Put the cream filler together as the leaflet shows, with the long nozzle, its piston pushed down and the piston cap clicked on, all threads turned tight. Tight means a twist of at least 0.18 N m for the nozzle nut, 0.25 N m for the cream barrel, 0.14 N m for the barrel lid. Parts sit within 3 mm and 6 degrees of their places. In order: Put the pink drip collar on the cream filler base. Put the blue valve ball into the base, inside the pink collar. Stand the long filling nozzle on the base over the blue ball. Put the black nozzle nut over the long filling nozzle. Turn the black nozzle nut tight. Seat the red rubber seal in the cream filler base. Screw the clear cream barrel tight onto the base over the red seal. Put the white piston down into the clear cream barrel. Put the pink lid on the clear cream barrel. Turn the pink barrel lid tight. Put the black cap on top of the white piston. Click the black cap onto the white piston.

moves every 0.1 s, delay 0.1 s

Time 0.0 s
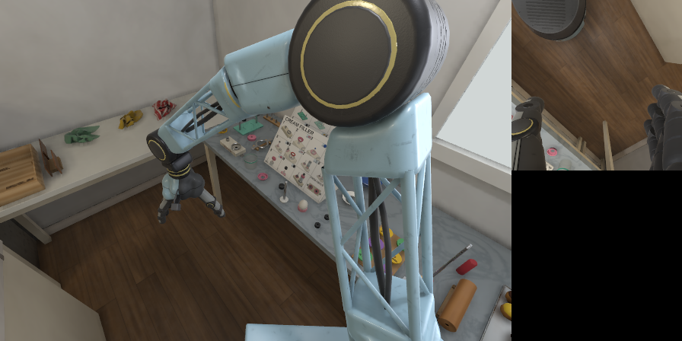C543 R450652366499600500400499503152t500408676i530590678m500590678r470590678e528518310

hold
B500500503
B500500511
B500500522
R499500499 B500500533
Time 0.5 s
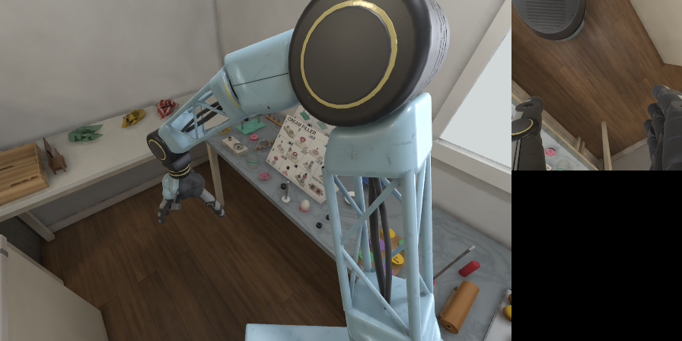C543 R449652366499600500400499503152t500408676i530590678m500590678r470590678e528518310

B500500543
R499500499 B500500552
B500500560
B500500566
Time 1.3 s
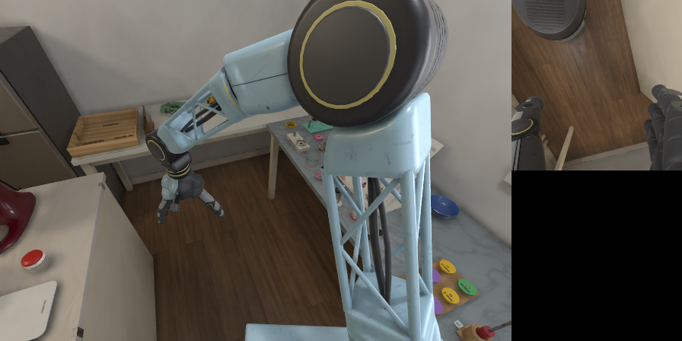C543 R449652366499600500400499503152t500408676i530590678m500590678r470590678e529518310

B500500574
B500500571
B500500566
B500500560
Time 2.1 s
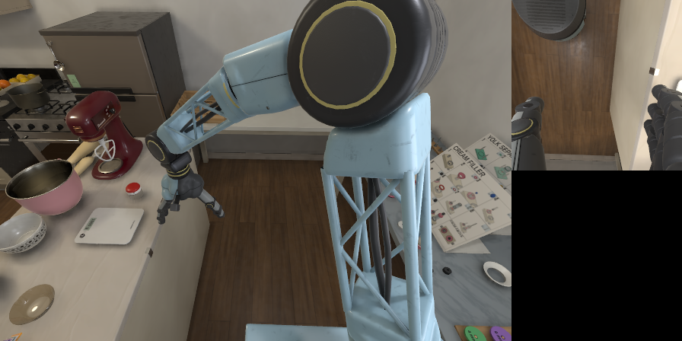C543 R449652366499600501400499503152t500408676i530590678m500590678r470590678e528518310

R501500501 B500500511
R502500501 B501500503
B505500499
B510500499
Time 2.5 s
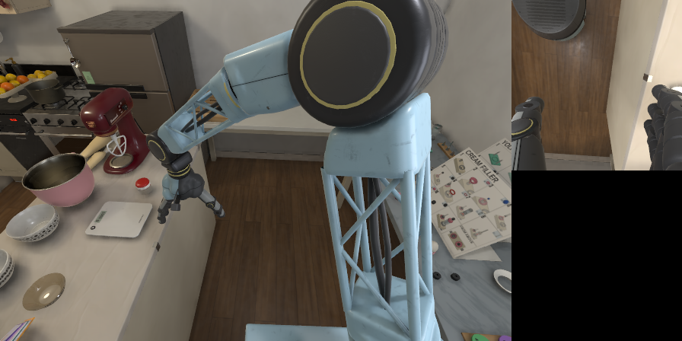C543 R450652366499600501400499503152t500408676i530590678m500590678r470590678e528518310

B516500500
B520500500
B525500500
B530500500
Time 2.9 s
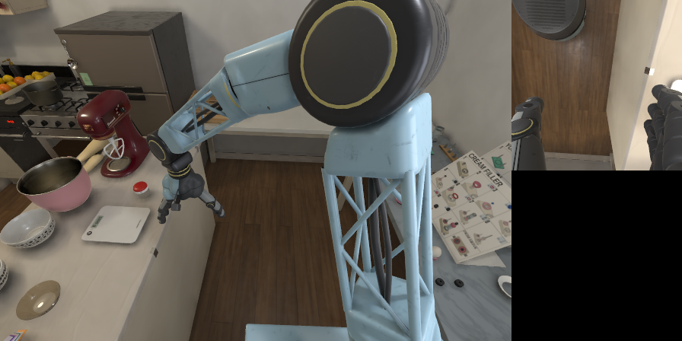C543 R450652366499600501400499503152t500408676i530590678m500590678r470590678e528518310

B535500500
B539500500
B543500500
B547500500
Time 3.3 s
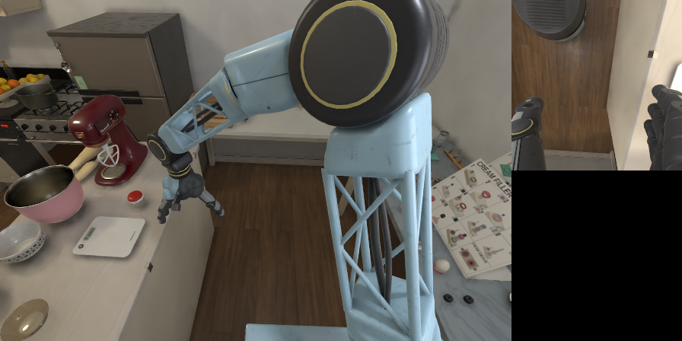C543 R450652366499600501400499503152t500408676i530590678m500590678r470590678e528518310

B551500500
B555500500
B558500500
B561500500
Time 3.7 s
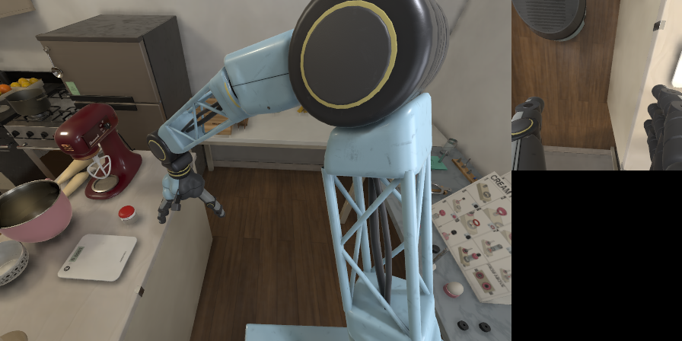C543 R450652366499600501400499503152t500408676i530590678m500590678r470590678e528518307

B564500500
B567500500
B569500500
B572500500
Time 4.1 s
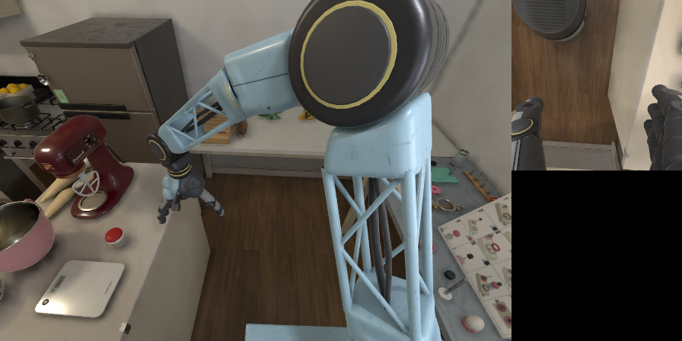C543 R450652366499600500400499503152t500408676i530590678m500590678r470590678e528518306

B573500500
B575500501
B576500501
B577500500
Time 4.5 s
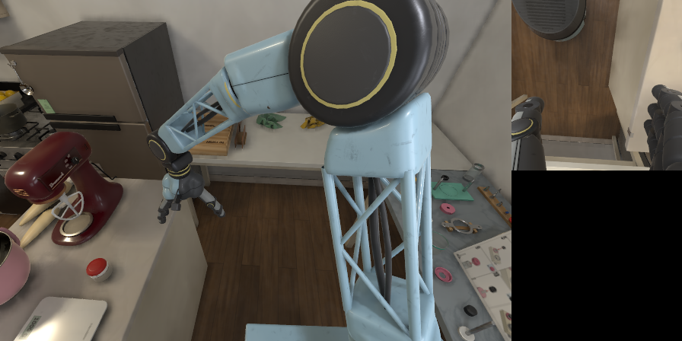C543 R450652366499600500400499503152t500408676i530590678m500590678r470590678e528518306

B577500500
B577500500
B577500500
B577500500
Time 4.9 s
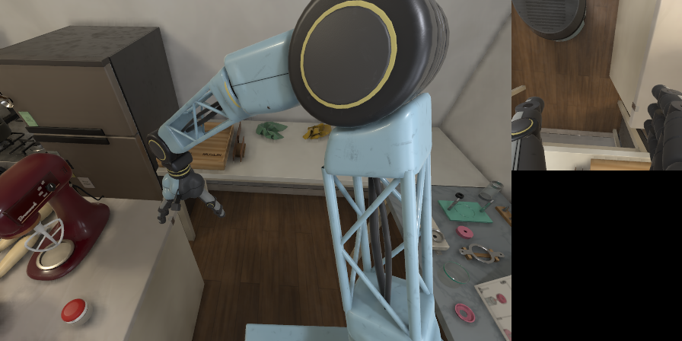C543 R450652366499600500400499503152t500408676i530590678m500590678r470590678e528518310

B576500500
B575500500
B574500500
B572500501
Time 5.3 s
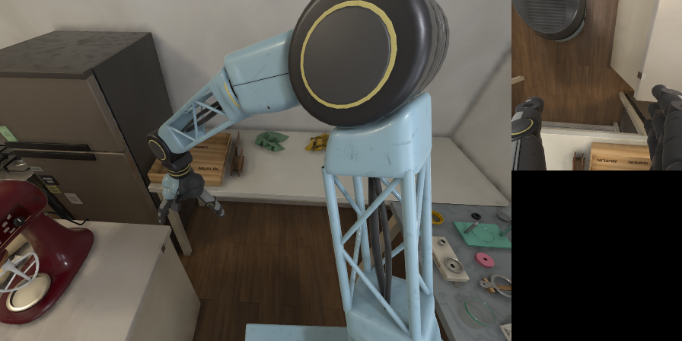C543 R450652366499600500400499503152t500408676i530590678m500590678r470590678e528518310

B569500501
B567500500
B565500500
B562500500
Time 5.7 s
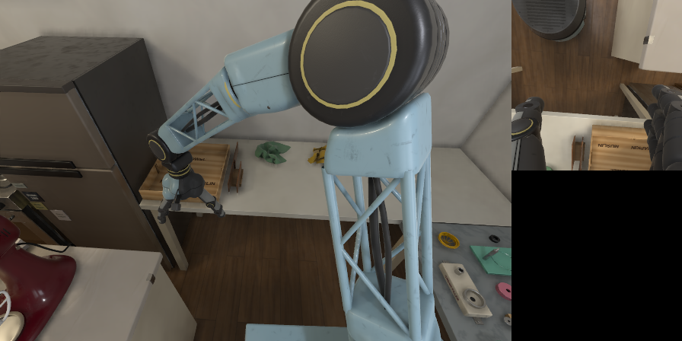C543 R450652366499600500400499503152t500408676i530590678m500590678r470590678e528518310

B559500500
B555500500
B552500500
B548500500
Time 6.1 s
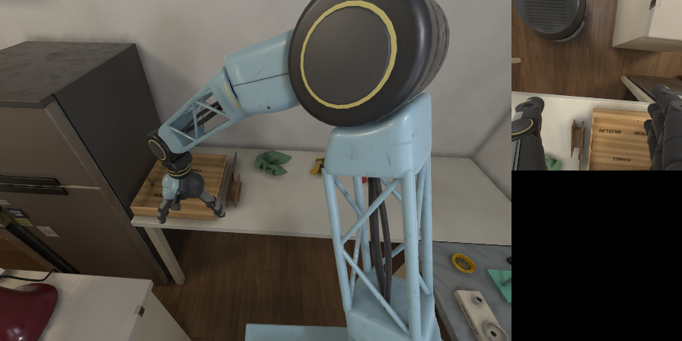C543 R450652366499600500400499503152t500408676i530590678m500590678r470590678e528518310

B544500500
B539500500
B535500500
B530500500
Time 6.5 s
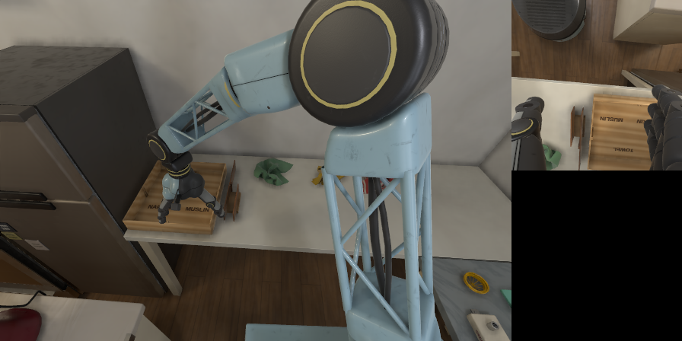C543 R450652366499600500400499503152t500408676i530590678m500590678r470590678e528518308

B526500500
B521500500
B516500501
B511500500
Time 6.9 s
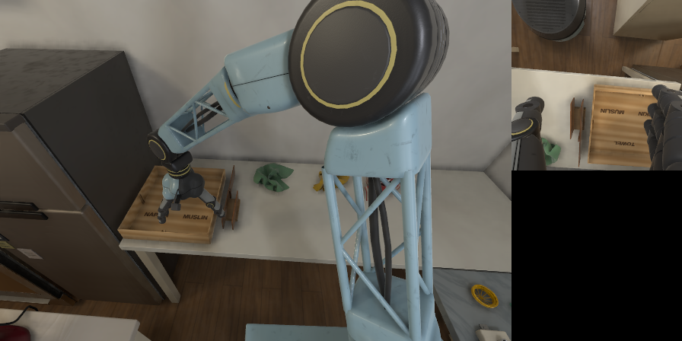C543 R450652366499600500400499503152t500408676i530590678m500590678r470590678e528518309

B507500500
B502500499
B500500495
B501500488
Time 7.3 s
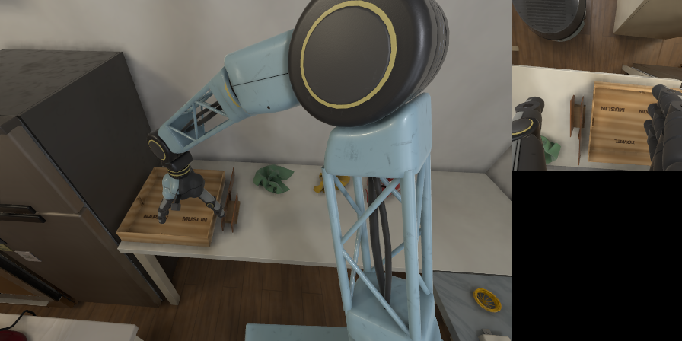C543 R450652366499600500400499503152t500408676i530590678m500590678r470590678e528518310

B502500481
B502500475
B502500469
R501499500 B503500463
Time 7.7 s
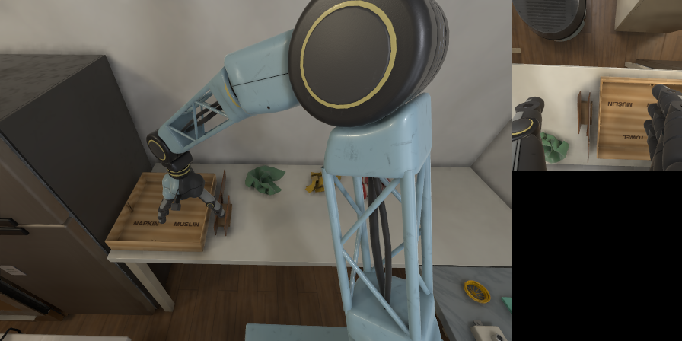C543 R450652366499600500400499503152t500408676i530590678m500590678r470590678e527518309

B504500457
B505500452
B505500447
B505500441
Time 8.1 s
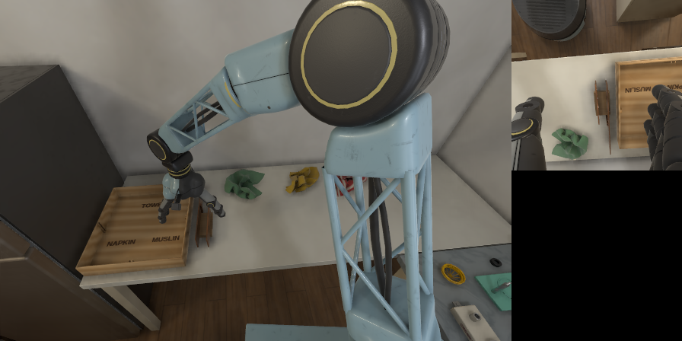C543 R450652366499600500400499503152t500408676i530590678m500590678r470590678e527518309

R501500500 B505500436
B506500433
B507500430
B507500426
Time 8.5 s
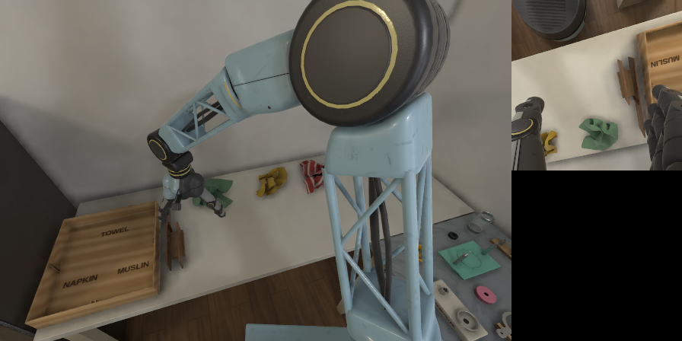C543 R450652366499600500400499503152t500408676i530590678m500590678r470590678e528518310

R501500501 B507500423
B507500421
B507500419
B507499417
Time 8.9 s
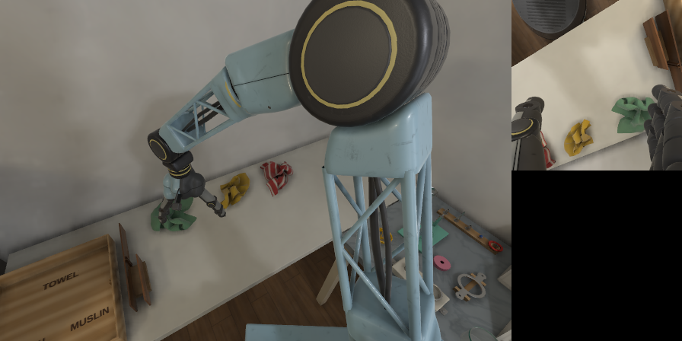C543 R450652367499600500400499503152t500408676i530590678m500590678r470590678e526518309

B507499417
B508499418
B508499418
B508499418
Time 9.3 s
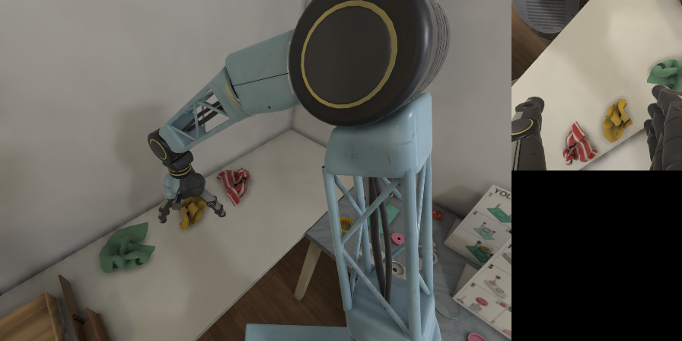C543 R450652367499600500400499503152t500408676i530590678m500590678r470590678e528518310

B507499420
B507499423
B507499425
B506500428
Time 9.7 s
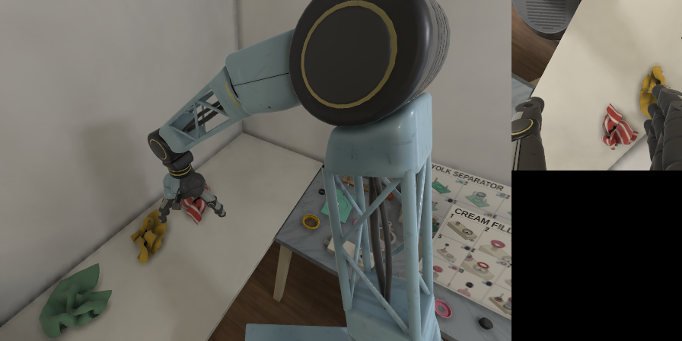C543 R450652367499600500400499503152t500408676i530590678m500590678r470590678e526518309

B506500431
B506500435
B506500439
R500500500 B505500444
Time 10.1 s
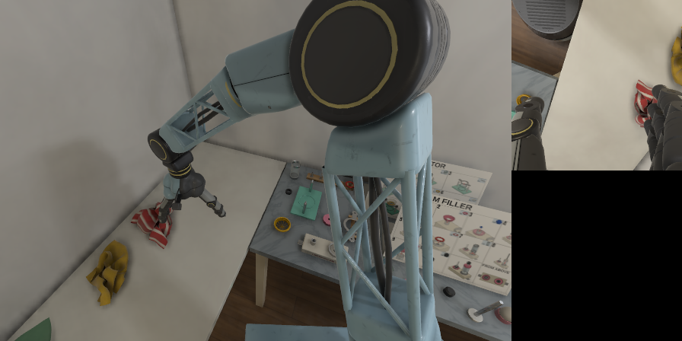C543 R450652367499600500400499503152t500408676i530590678m500590678r470590678e528518310

B504500449
B504500454
B504500460
R500500499 B503500466
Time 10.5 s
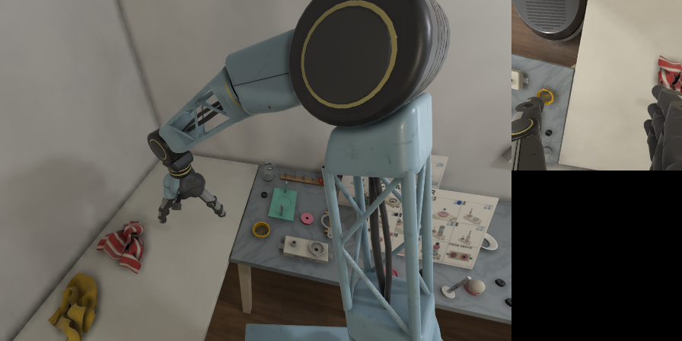C543 R450652367499600500400499503152t500408676i530590678m500590678r470590678e528518310

B502500473
B502500479
R499500500 B502500485
R499500500 B501500491
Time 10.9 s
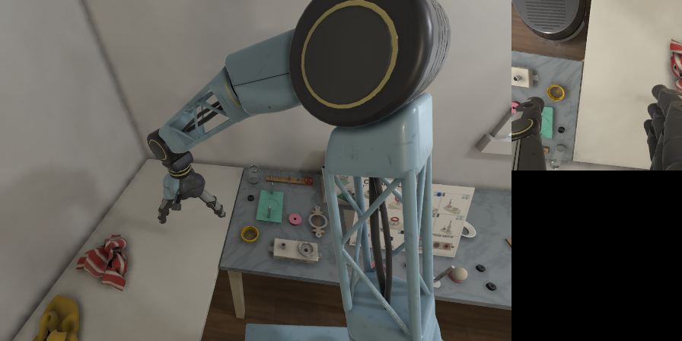C543 R450652366499600500400499503152t500408676i530590678m500590678r470590678e528518310

hold
hold
hold
hold
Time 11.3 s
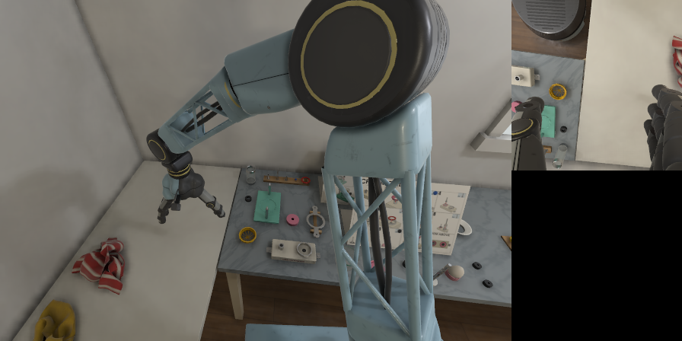C543 R450652366499600500400499503152t500408676i530590678m500590678r470590678e528518310

Ri500502499r500502499
Ri500510495r500510495
Ri500520490r500520490
Ri500523487r500523487
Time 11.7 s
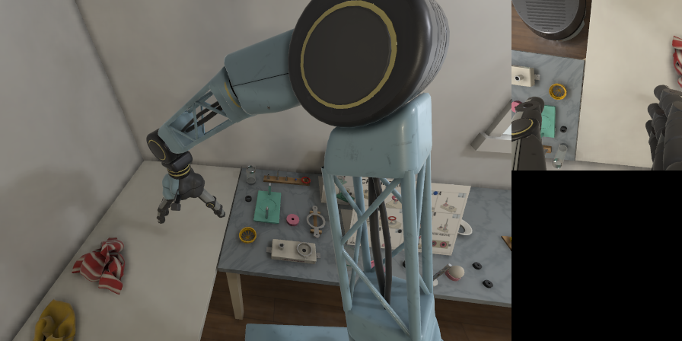C543 R450652366499600500400499503152t500408676i530595676m500590678r470595676e528518310

Ri500524484r500524484
hold
Ri500511492r500511492
hold
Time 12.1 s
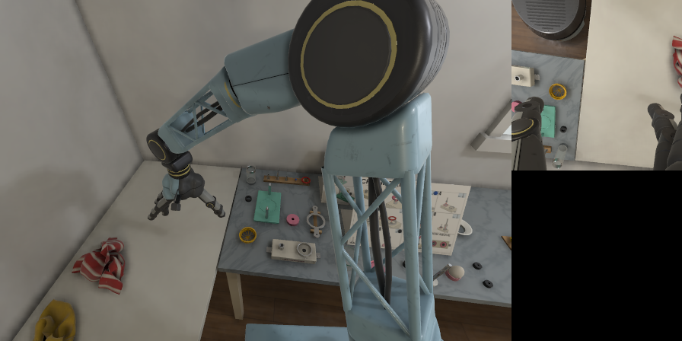C543 R450652366499600500400499503152t500407676i530623659m500590678r470623659e528518310

hold
R502500500t500503500m500497500
R507502500500499500500t500507500m500494500
R517506499500498500500t500509500m500491500
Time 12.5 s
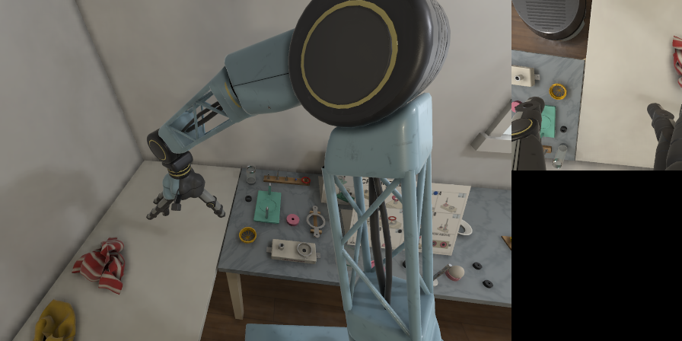C543 R451652366499600500400499503152t500411676i530624658m500587679r470624658e528518309

R528509498500496500500t500510500m500490500
R542513497500494500500t500510499m500490499
R552517496500493500500t500509499m500489499
R558520495500492500500t500507500m500489500
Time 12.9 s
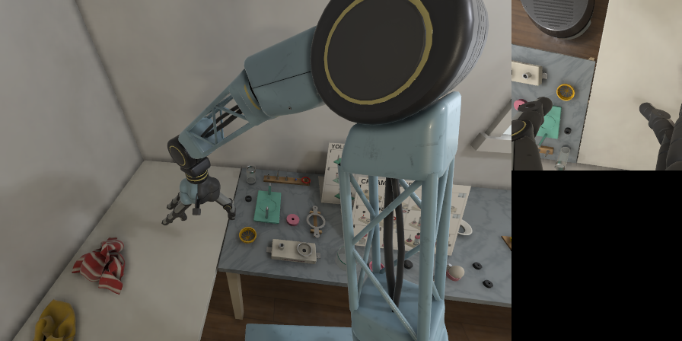C543 R467658365499600501400499495127t500423676i530624658m500573678r470624658e535515306

R561521495499491500500t500506500m500489500
R562521495499491500500t500506500m500489500
R562521496500492500500t500507500m500489500
R561521496500492500500t500508499m500489500
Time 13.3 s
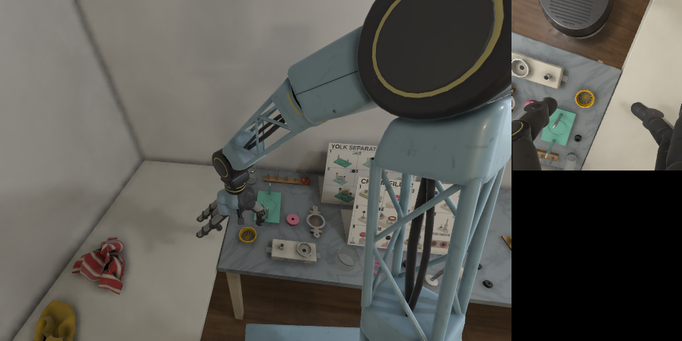C543 R489666363498600500401498483110t500429676i530624658m500562678r470624658e542513304

R561521495500492500500t500508499m500489500
R562521495500491499500t500509500m500488499
R563521495500491499500t500509500m500488493
R562521495500492499500t500509500m500489490
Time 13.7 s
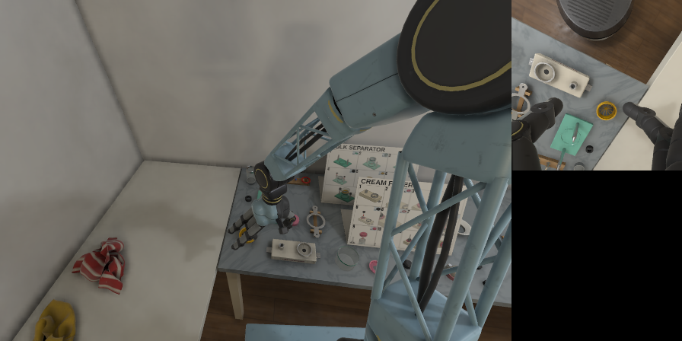C543 R519676361498600500405498469084t500439676i530624658m500546676r470624658e554512303

R562522496499492500500t500510500m500496495
R562522495499491500500t500509500m500498496
R562521496500491499500t500509497
R561521495501492499500t500510492
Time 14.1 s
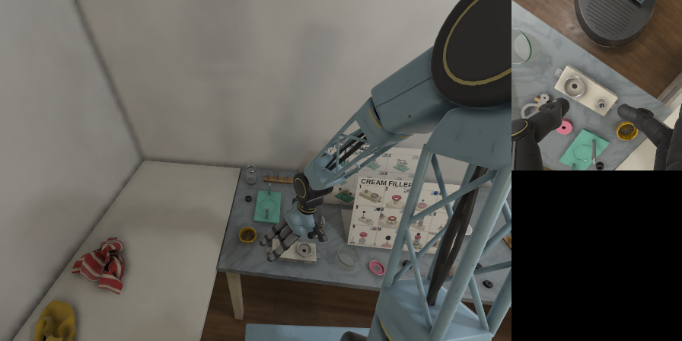C543 R545685359498600499410498457067t500449675i530624658m500540669r470624658e566515307

R560521496500492499500t500507496m500497498
R562521496500492500500t500509501i500498502m500487496r500498502
R563521496500491500500t500502497i500501499m500501500r500501499
R562521495500491499500t500503497i500501499m500499500r500501499
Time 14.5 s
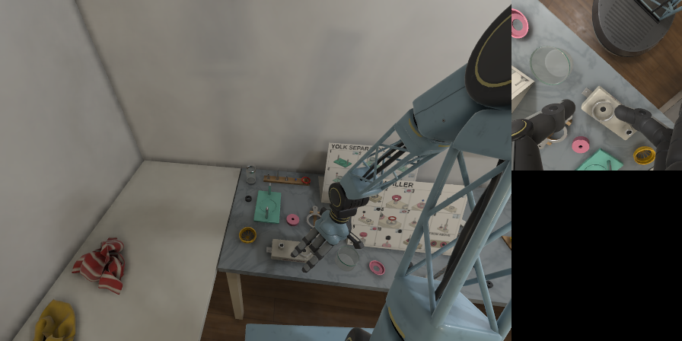C543 R568693357497600499415497447052t500457672i530623659m500533666r470623659e578518311

R560521496500492499500t500506496i500499501m500495499r500499501
R561521497500492499500t500499496i500502498m500504501r500502498
R562521496501492499500t500498497m500505501
R560520496501492499500
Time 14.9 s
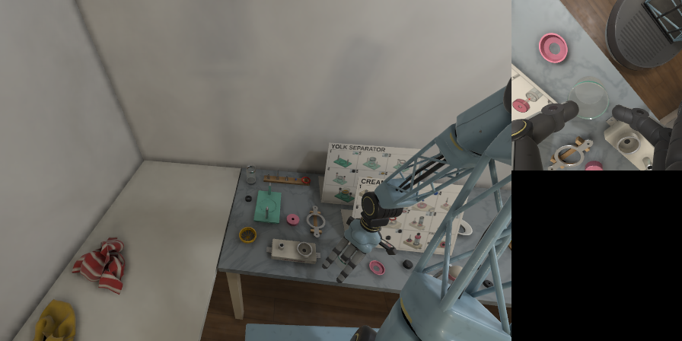C543 R597704355498600499424497436052t500460666i530622659m500536667r470622659e600527313

R556519497500492499500i500503497r500503497
R547515498500494499500
R535512498500495499500
R520507498
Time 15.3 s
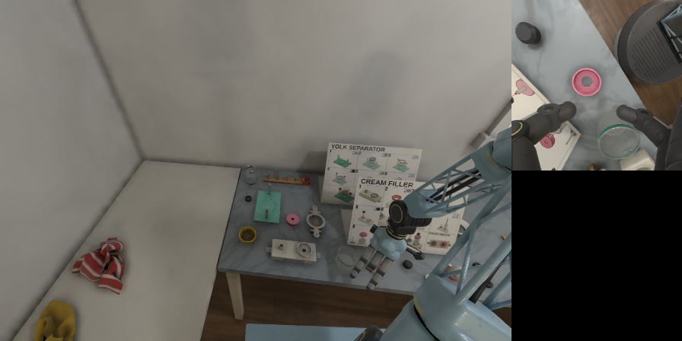C543 R617711353498600498430497428057t500459665i530622659m500539668r470622659e615535311

R510503500500499499500
hold
hold
hold
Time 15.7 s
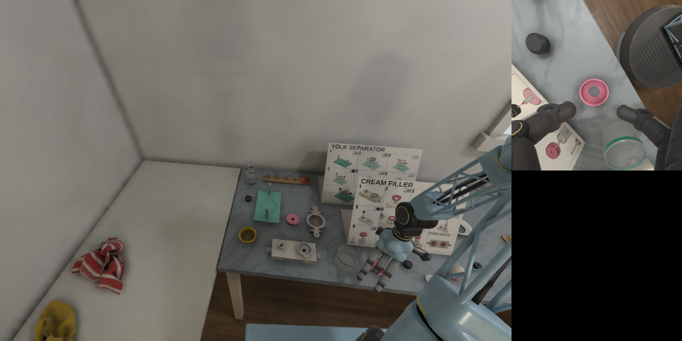C543 R620711353498600498431498428057t500459666i530622659m500539668r470622659e617535311

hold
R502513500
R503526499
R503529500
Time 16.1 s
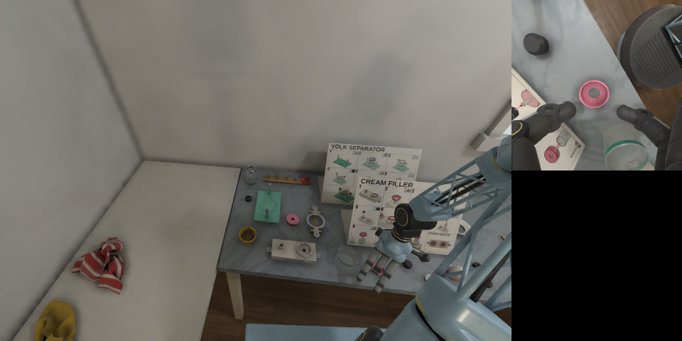C543 R621715353498600498431498428057t500459666i530622659m500539668r470622659e618536313

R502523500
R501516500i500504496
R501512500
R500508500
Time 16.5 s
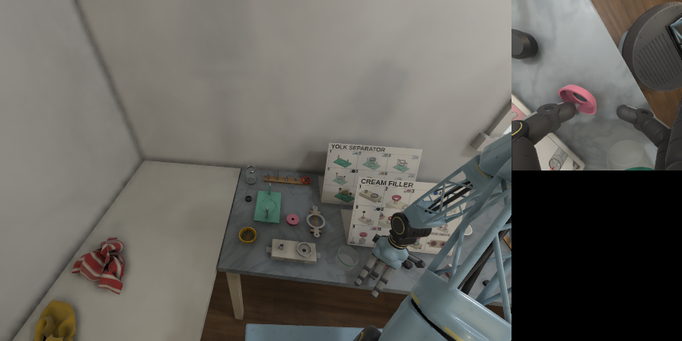C543 R622724353498600499431498428057t500458666i530622659m500539668r470622659e620544321

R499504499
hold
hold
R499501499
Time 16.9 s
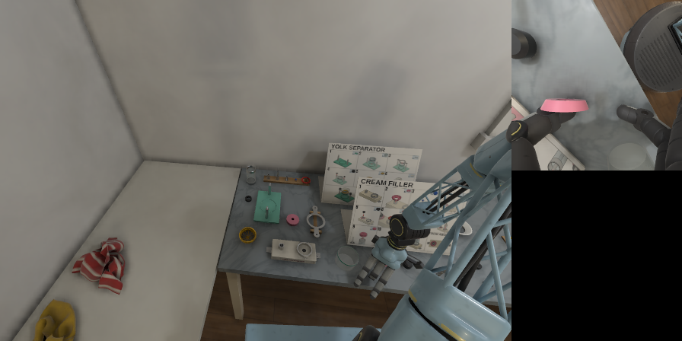C543 R622725353499600499431499428057t500459665i530622659m500539668r470622659e619545323

R499500499
R500498499t500499501
R500496499
R500495500
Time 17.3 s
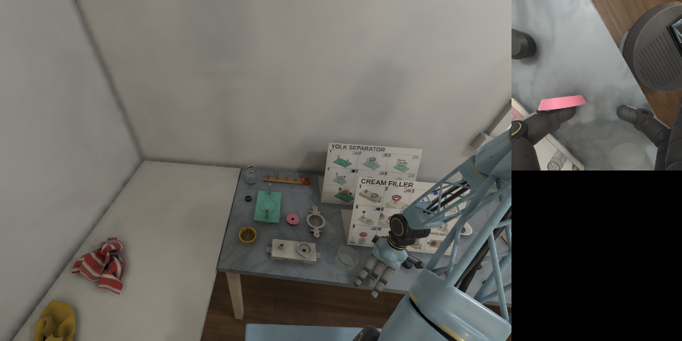C543 R622724353499600499431498428058t500458666i530622659m500539668r470622659e619544322

R499494500t500501500
R500493500t500501500
R500493500
R500491500
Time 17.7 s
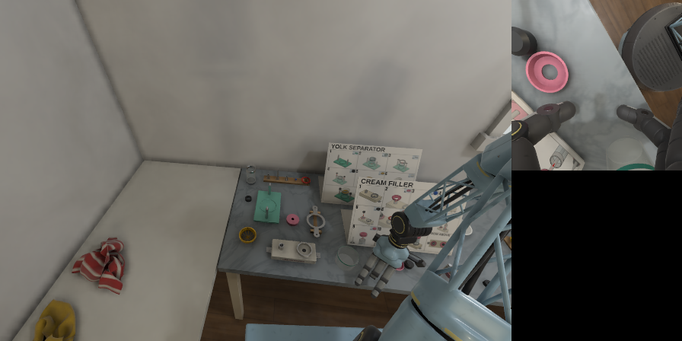C543 R622722353499600498431498428057t500458666i530622659m500539668r470622659e619542319

R500490500
R501487500
R500486500
R500486500
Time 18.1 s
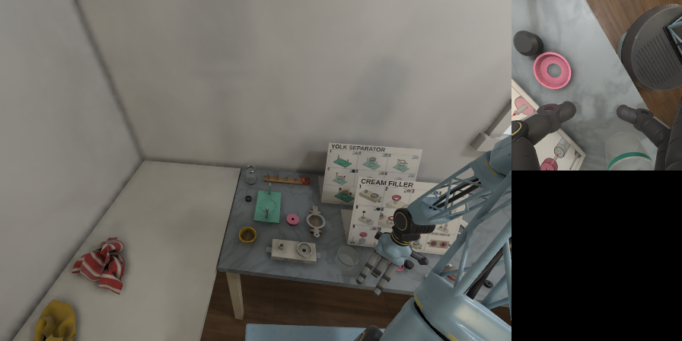C543 R621716353499600498431498428057t500458666i530622659m500539668r470622659e619539314

R500489500
R499493500
hold
R500500500
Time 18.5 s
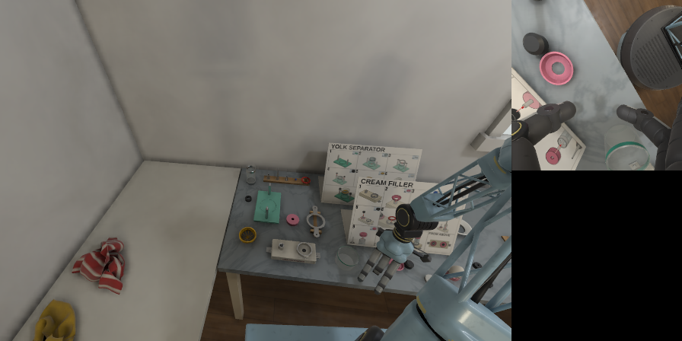C543 R621713353499600498431498428057t500458666i530622659m500539668r470622659e618537311

hold
hold
hold
R502500501
R505500501
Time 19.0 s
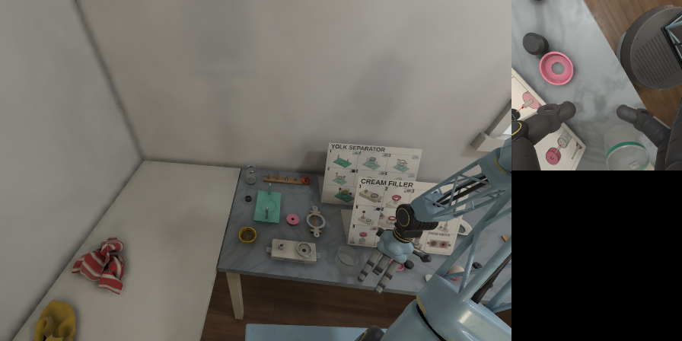C543 R622713353499600498431498428057t500458666i530622659m500539668r470622659e619537311

R513500503500501500500e504502498
R521500504500503500500e509504495
R530500506500504500500
R536500507500504500500
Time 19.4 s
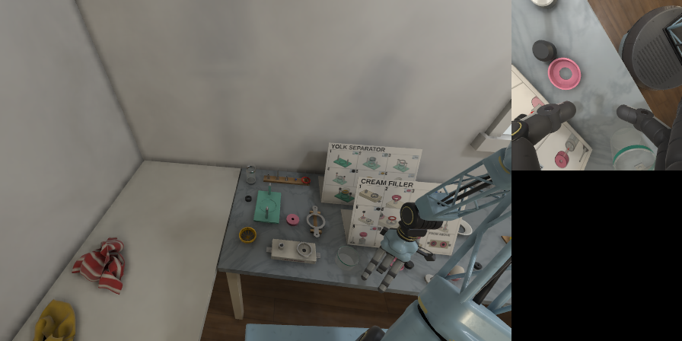C543 R628713354499600498429498430057t500458666i530622659m500539668r470622659e623539309

R534500507500504500500
R527500506501503500500
R516500504501502500500
R508500502
